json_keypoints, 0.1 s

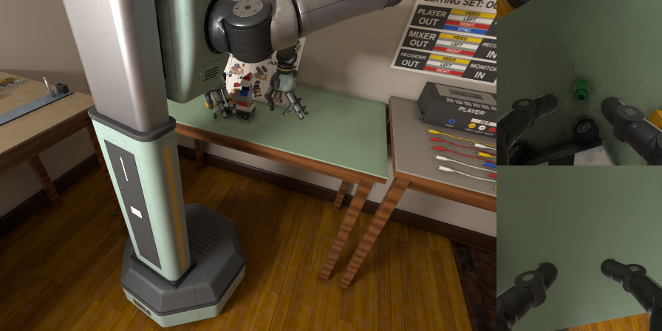R 381 -202 816, 0 0 -100, -1 -100 0, 36, tips 0 -28 145, 23 102 129, 0 26 147, -23 103 129. L 281 29 786, -1 -5 -100, 32 94 -5, 35, tips 0 27 145, 23 -103 129, 0 -25 146, -23 -101 131. Base. Camera -510 -574 1299, 68 37 -63, 52 -85 7
{"right": {"points": [380.7, -202.3, 935.9, 381.5, -174.2, 815.9, 380.9, -230.0, 815.8], "thumb": [0.0, -27.6, 145.0], "index": [23.0, 102.4, 129.4], "middle": [0.0, 25.9, 146.9], "ring": [-23.0, 102.6, 129.2]}, "left": {"points": [282.8, 35.1, 906.3, 290.1, 54.8, 784.9, 272.3, 2.7, 787.9], "thumb": [0.0, 27.4, 144.8], "index": [23.0, -102.5, 129.1], "middle": [0.0, -25.4, 146.2], "ring": [-23.0, -100.8, 130.9]}, "base": [0.0, 0.0, 0.000]}

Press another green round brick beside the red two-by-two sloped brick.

{"right": {"points": [381.2, -202.2, 935.8, 381.9, -173.9, 815.8, 381.3, -230.2, 815.8], "thumb": [0.0, -28.0, 145.1], "index": [23.0, 102.5, 129.5], "middle": [0.0, 26.3, 146.9], "ring": [-23.0, 102.1, 128.9]}, "left": {"points": [284.0, 35.9, 900.7, 291.2, 55.1, 779.4, 273.7, 3.9, 782.4], "thumb": [0.0, 26.5, 144.8], "index": [23.0, -102.0, 129.2], "middle": [0.0, -24.4, 146.2], "ring": [-23.0, -103.5, 128.3]}, "base": [0.0, -0.1, 0.000]}
